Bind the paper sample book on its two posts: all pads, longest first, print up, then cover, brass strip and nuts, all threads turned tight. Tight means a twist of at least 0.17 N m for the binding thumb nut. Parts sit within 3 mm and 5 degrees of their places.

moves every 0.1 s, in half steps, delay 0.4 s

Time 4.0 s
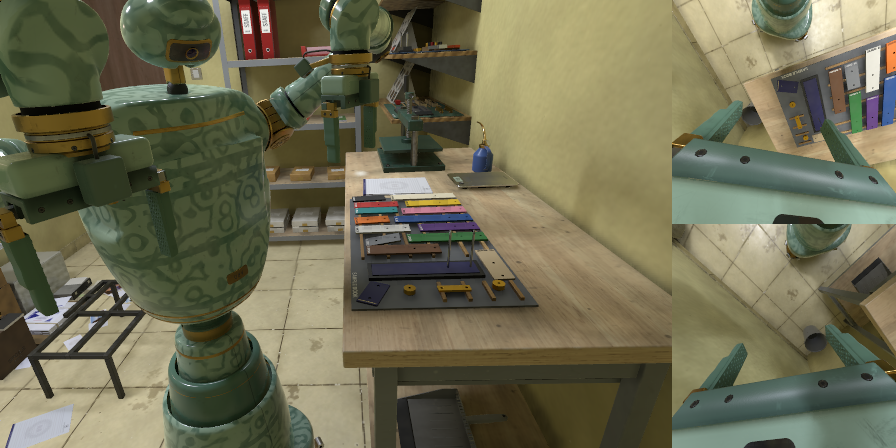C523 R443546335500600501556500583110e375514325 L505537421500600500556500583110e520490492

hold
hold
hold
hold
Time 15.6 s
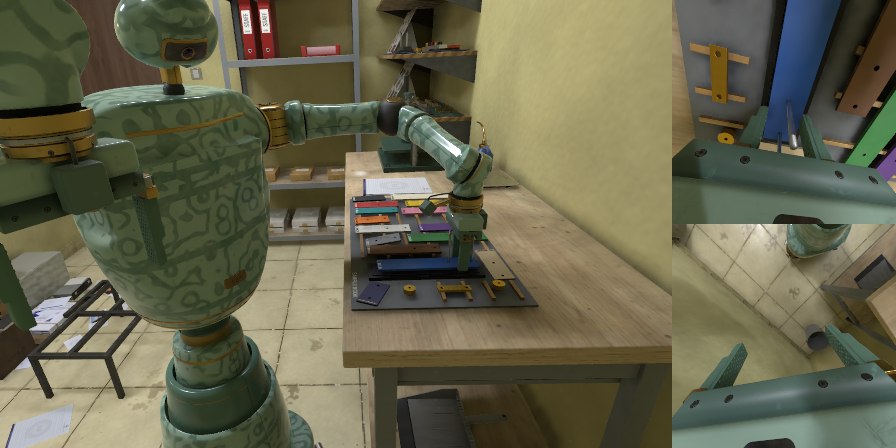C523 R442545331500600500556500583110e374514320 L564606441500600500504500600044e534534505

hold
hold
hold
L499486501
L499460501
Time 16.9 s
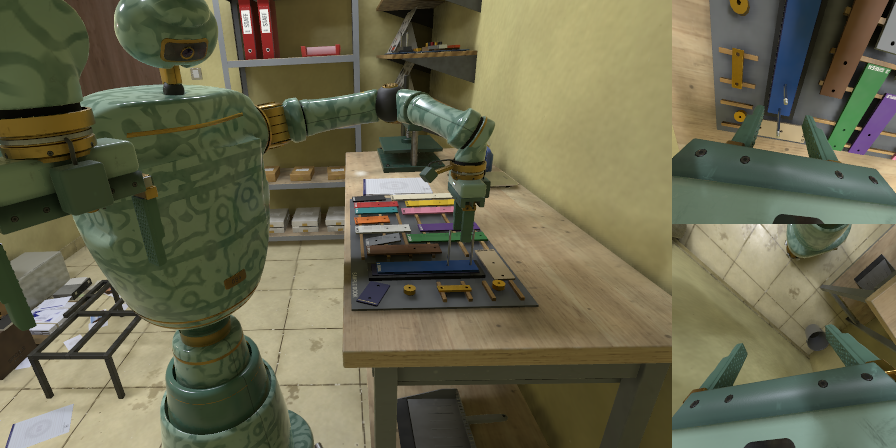C523 R442545331500600500556500583110e374514320 L564587443500600499504500600054e534526508

L520498612
L520500612501498501500
L519500611
L520500609
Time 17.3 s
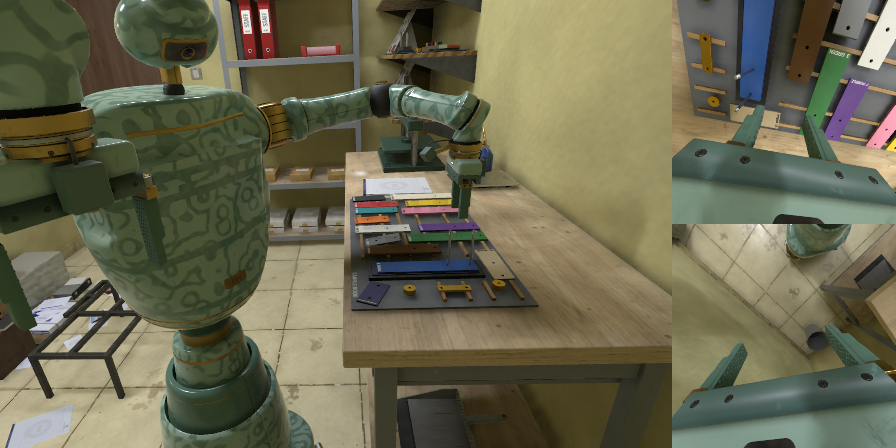C523 R442545331500600500556500583110e374514320 L567582461500600499504501600054e530525521

L521498611
L520500612
L519500611
L519500611
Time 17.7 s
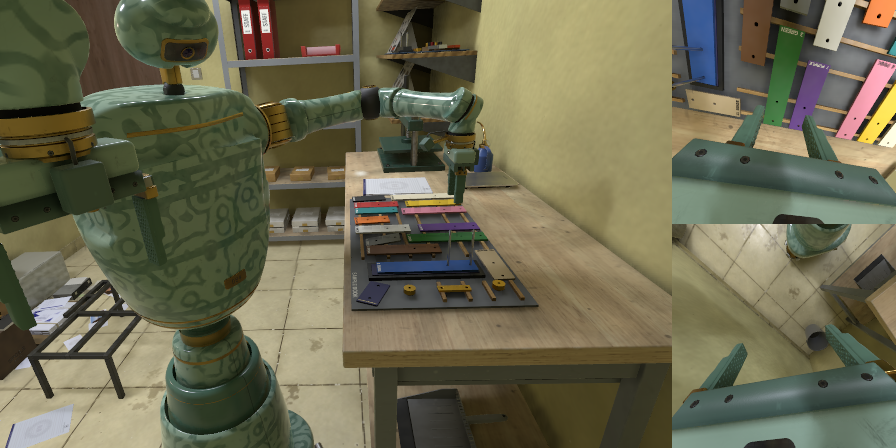C523 R442545331500600500556500583110e374514320 L571582485500600499504501600054e523528536

L520498609
L520498609
L520502609
L518510608
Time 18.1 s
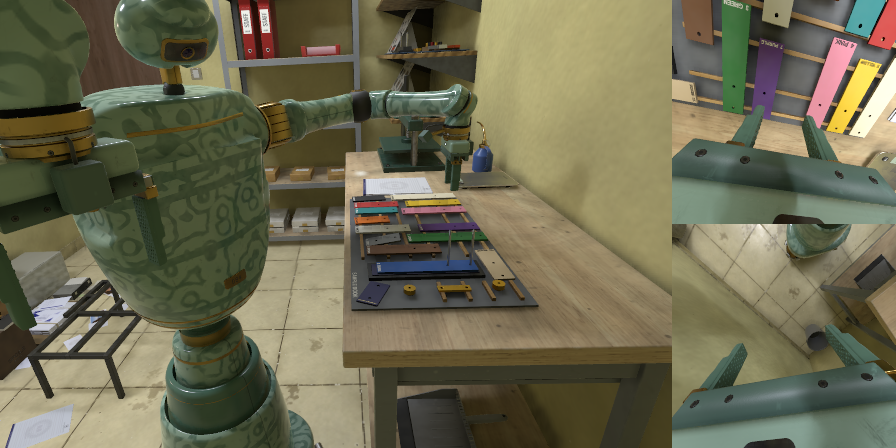C523 R442545331500600500556500583110e374514320 L576582508500600499504501600054e515531546

L517526604
L516548595
L516562584
L515566570
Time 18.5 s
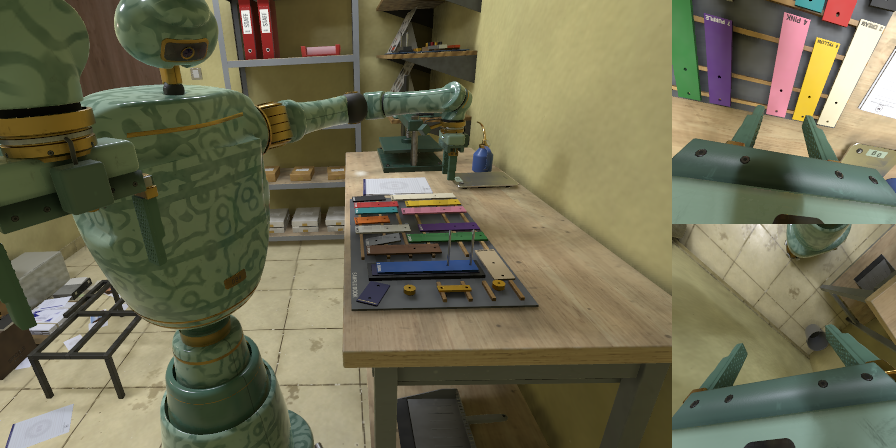C523 R442545331500600500556500583110e374514320 L580583532500600499504501600054e511533551

L513558555
L508544539
L504526522
L503512508
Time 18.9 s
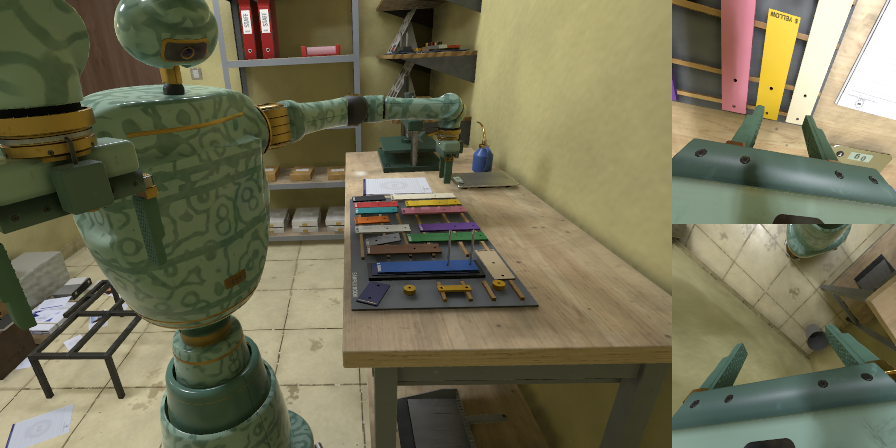C523 R442545331500600500556500583110e374514320 L583593551499600499504501600054e511534551

hold
hold
hold
hold
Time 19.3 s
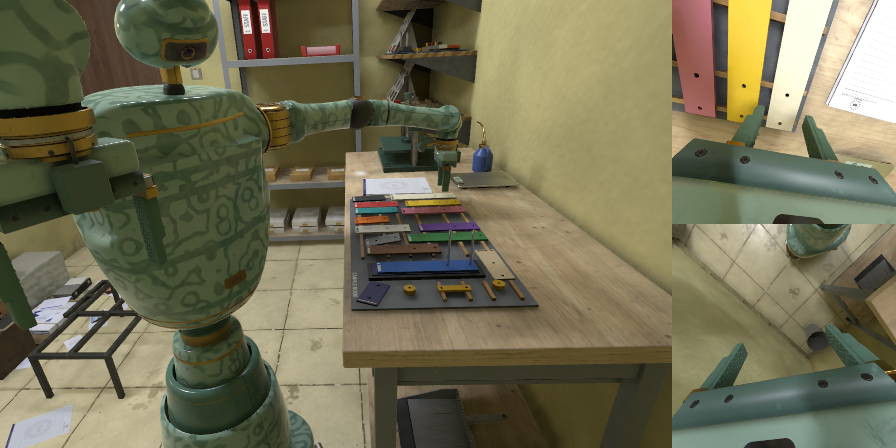C523 R442545331500600500556500583110e374514320 L584602559500600500504500600054e514536548

hold
L499500499e501492501
hold
hold
L500500500
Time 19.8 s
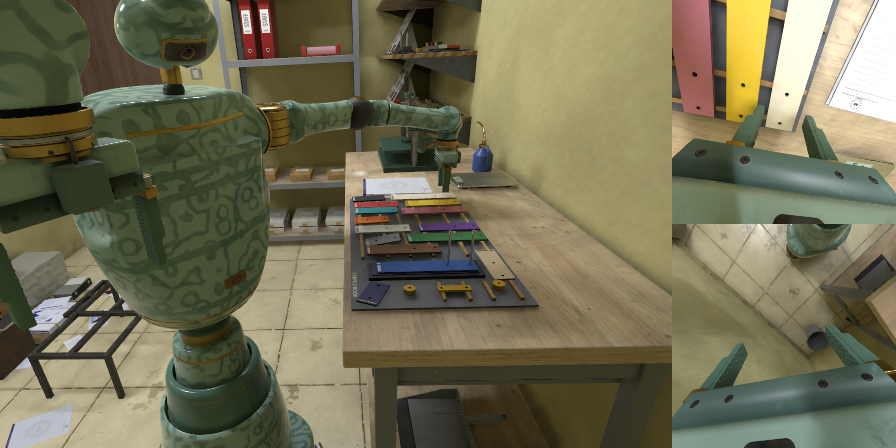C523 R442545331500600500556500583110e374514320 L585602558500600500504500600054e514537548

hold
L500502500
L499516501
L499530501
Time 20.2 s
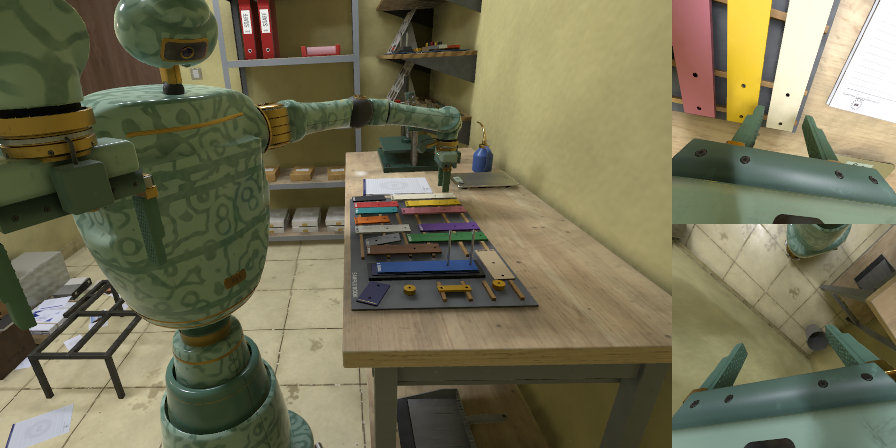C523 R442545331500600500556500583110e374514320 L585602558500600500503500600054e514536548

L500532503
L500524503
L500512500
L499504499
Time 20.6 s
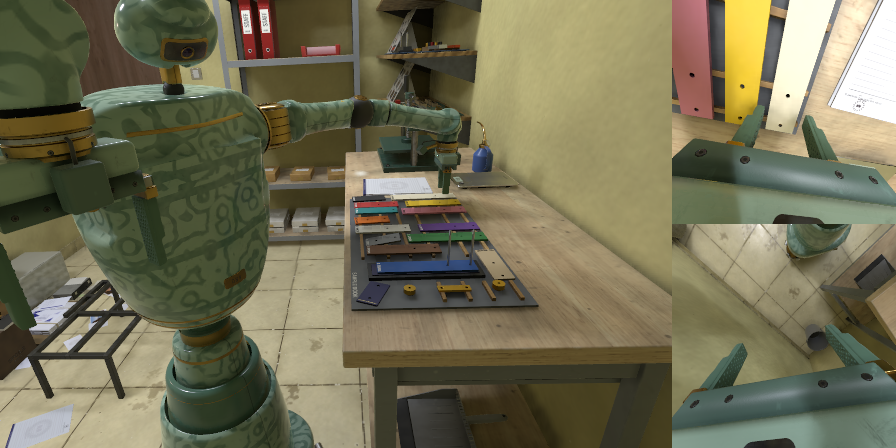C523 R442545331500600500556500583110e374514320 L585604558500600500503500600054e514536547

hold
hold
hold
hold
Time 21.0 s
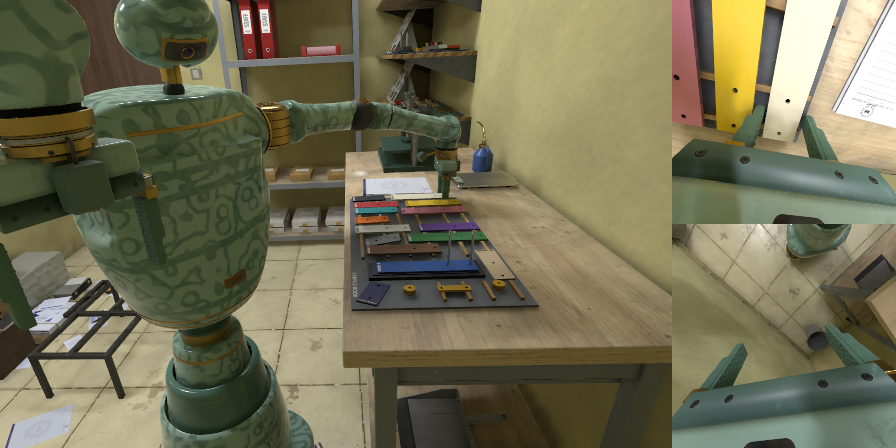C523 R442545331500600500556500583110e374514320 L585609558500600500503500600054e516537546

L499498501500500500481
hold
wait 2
L499486499
L498460496
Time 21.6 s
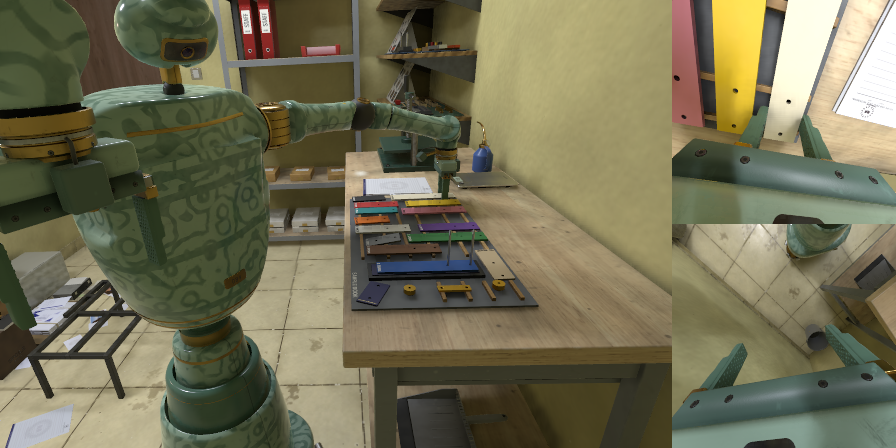C523 R442545331500600500556500583110e374514320 L585609559500600500503500600044e516537546

L498432487
L494412473
L492412455
L487422437
L484440416
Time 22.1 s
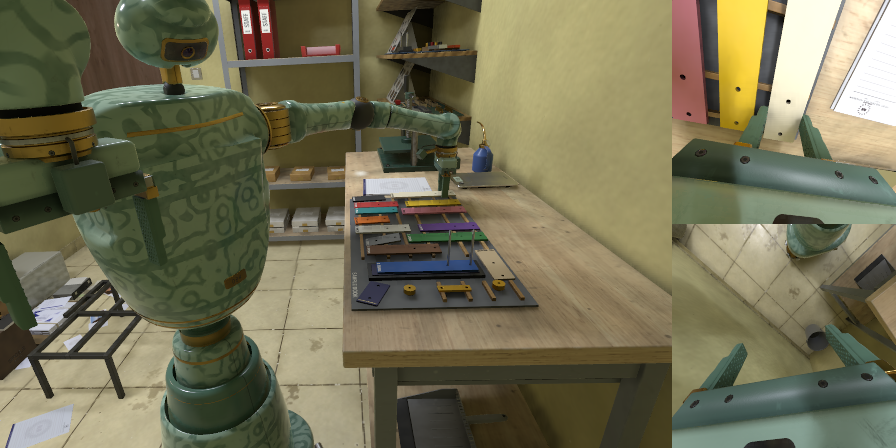C523 R442545331500600500556500583110e374514320 L585605558500600500503500600044e514536547

L481458402
L479476392
L478488386
L480496385
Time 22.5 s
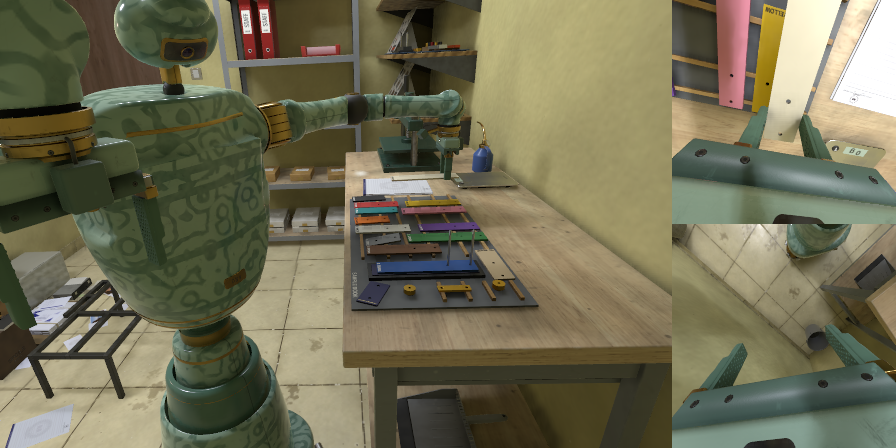C523 R442545331500600500556500583110e374514320 L583588549501600500503500600044e511533551

L478500384
Re500502500 L477502385e524486473
L477500385e529482467
L478498384e533482460
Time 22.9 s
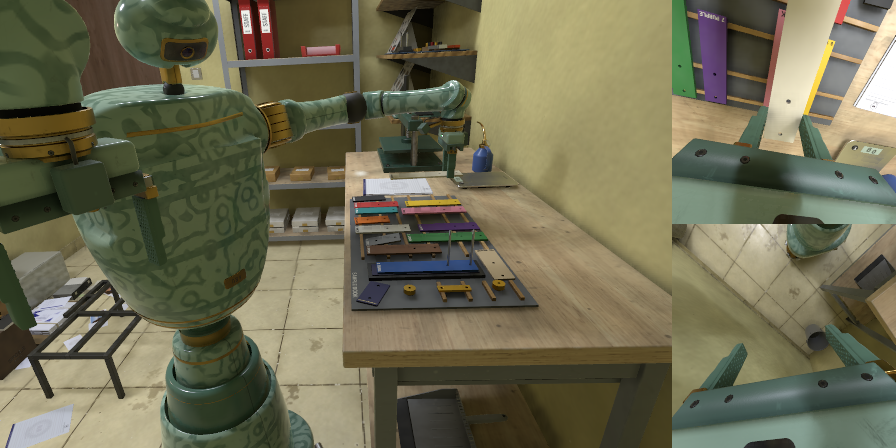C523 R442545331500600500556500583110e374514320 L579581528501600501503499600044e511533551

L475502384499502501500e534484453
L477500385
L478500386
L478500386
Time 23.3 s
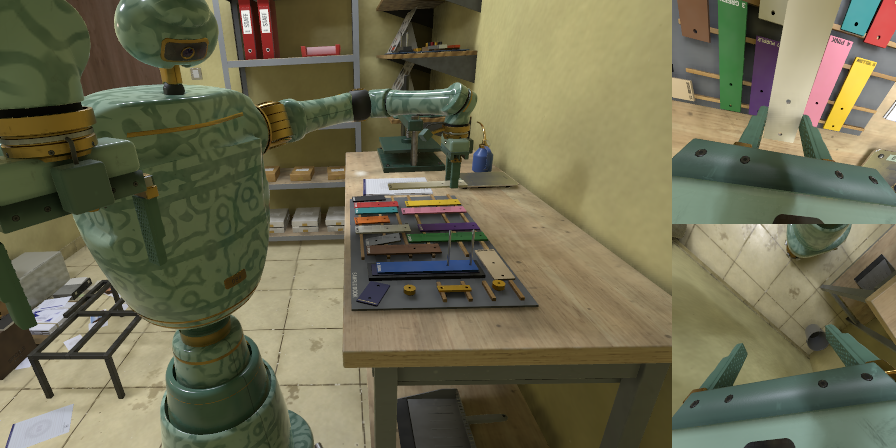C523 R442545331500600500556500583110e374514320 L575581504501600500503499600044e516530545

L478500386
L477500388
L477500391
L479502401
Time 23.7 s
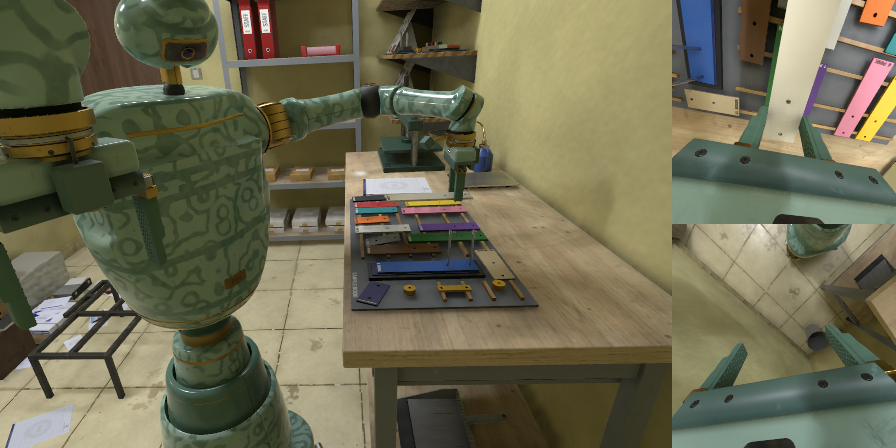C523 R442545331500600500556500583110e374514320 L571582480500600500504500600044e524527534

L483506415
L488512438
L492516464
L496514483
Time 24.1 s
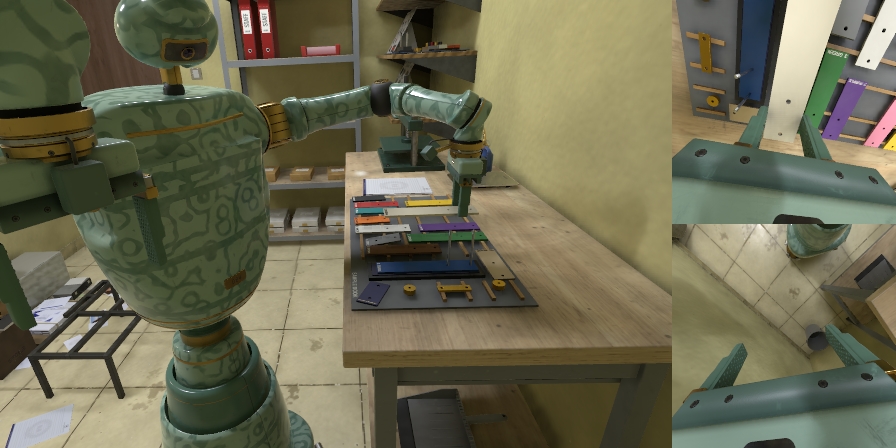C523 R442545331500600500556500583110e374514320 L566582456500600501504499600044e531524518

L497506494499500499500
hold
hold
hold
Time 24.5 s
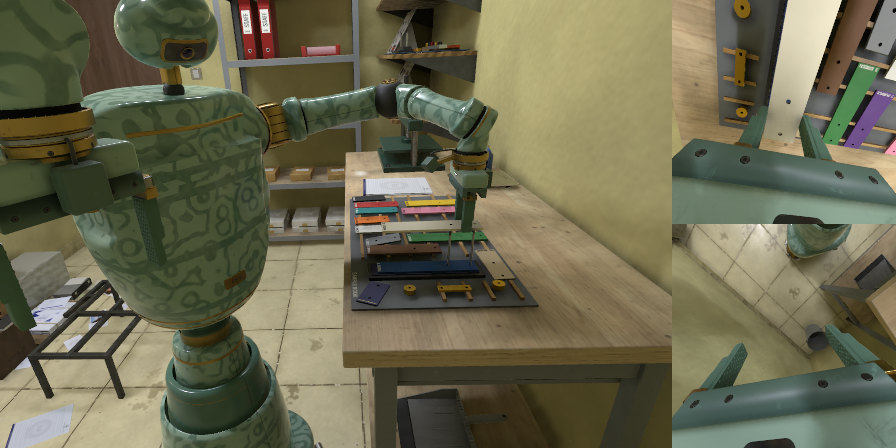C523 R442545331500600500556500583110e374514320 L564584442500600500504500600044e533524507

hold
hold
L500498503
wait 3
L500502500
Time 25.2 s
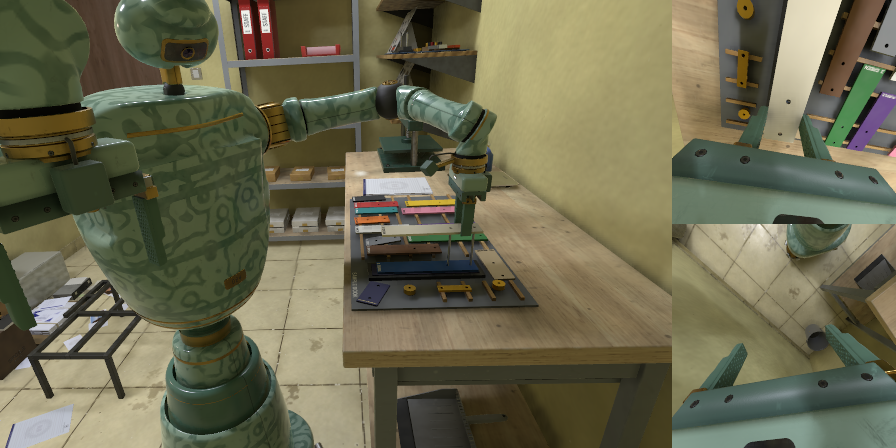C523 R442545331500600500556500583110e374514320 L564585441500600500504500600044e534524506

L500506500
L499510501
L499510501e500500500
L500510500e501500496
L499510499e501500496
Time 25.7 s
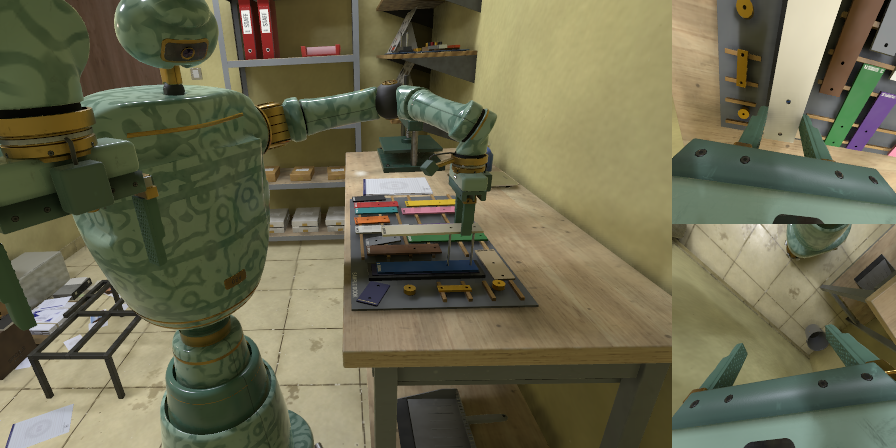C523 R442545331500600500556500583110e374514320 L564585441500600500504500600044e534524507

L499510501
L499510501
L499508501
hold
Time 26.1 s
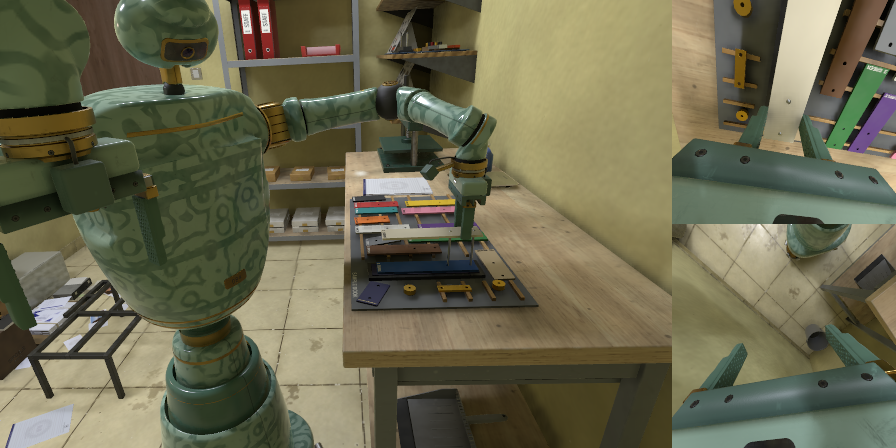C523 R442545331500600500556500583110e374514320 L564587441500600500504500600044e534525506

hold
hold
L500516500
L499534501
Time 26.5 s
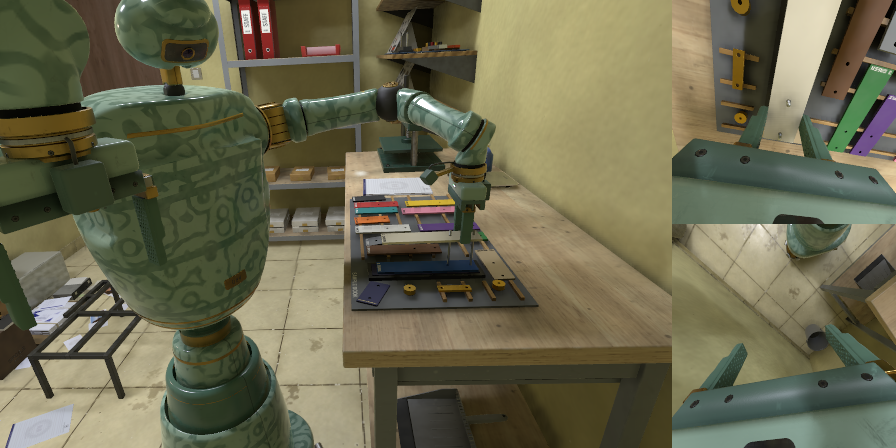C523 R442545331500600500556500583110e374514320 L564590441500600500504500600044e534525506

L499548501
L499550501
L499548501
L499540501
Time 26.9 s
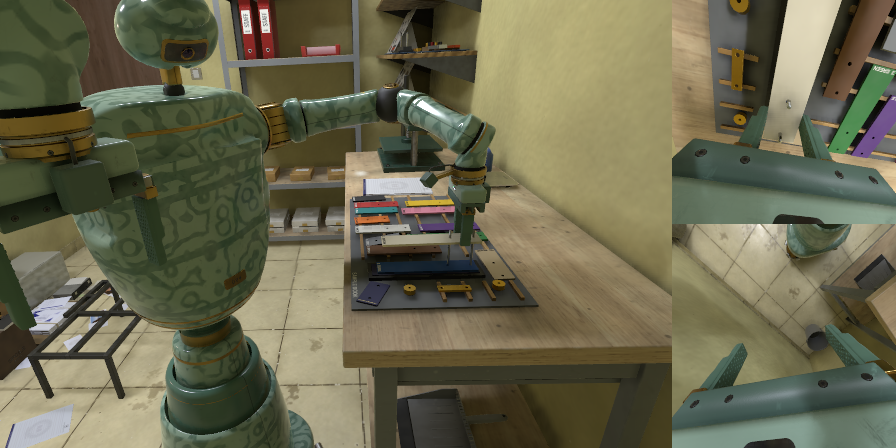C523 R442545331500600500556500583110e374514320 L564592441500600500504500600044e534526506

L500530500
L500520500
L499510501
hold
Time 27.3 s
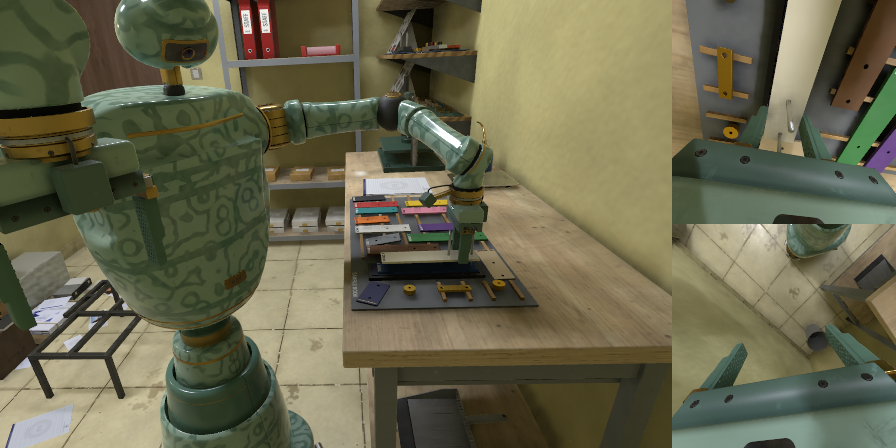C523 R442545331500600500556500583110e374514320 L564603441500600500504500600044e534531505

hold
hold
L500498500500500500510
hold
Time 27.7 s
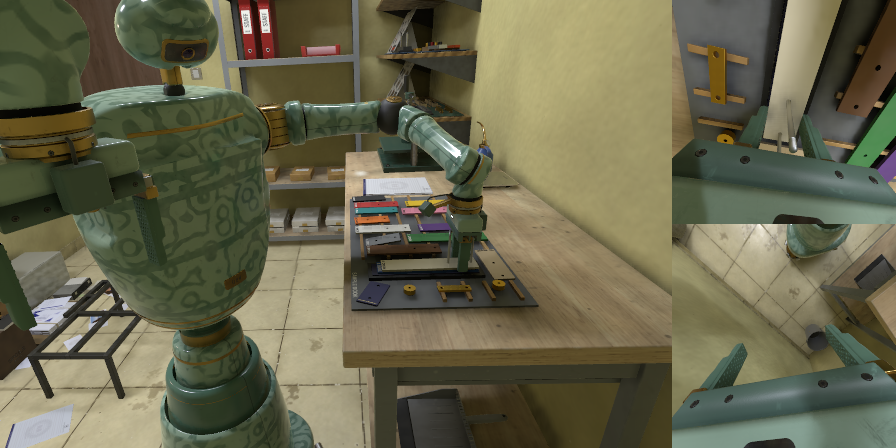C523 R442545331500600500556500583110e374514320 L564606441500600500504500600044e535534505

hold
hold
L499486501
L500462500
L500434500
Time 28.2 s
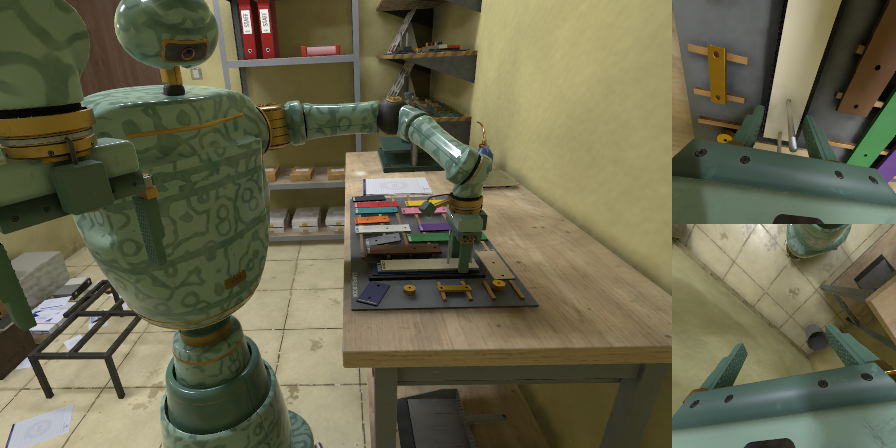C523 R442545331500600500556500583110e374514320 L564606441500600500504500600054e535534505

L500412500
L503410508
L510424519
L519448541
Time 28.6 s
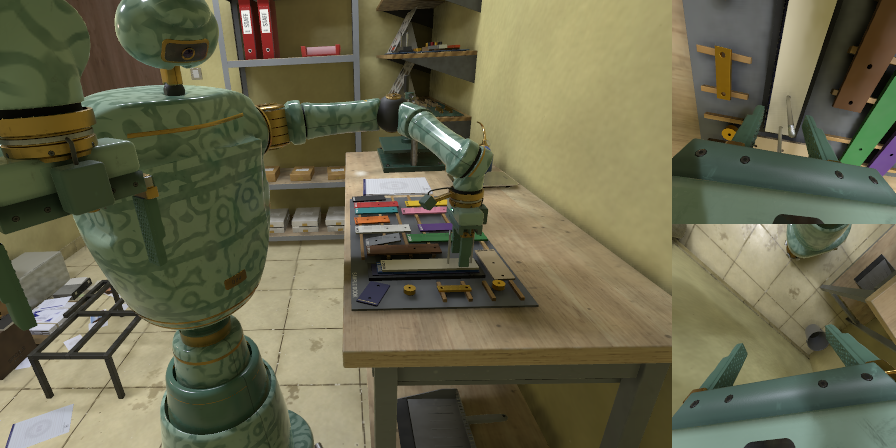C523 R442545331500600500556500583110e374514320 L564601441500600500504500600054e534532505

L532474566
L541496583
L543512587
L540530584501498501500
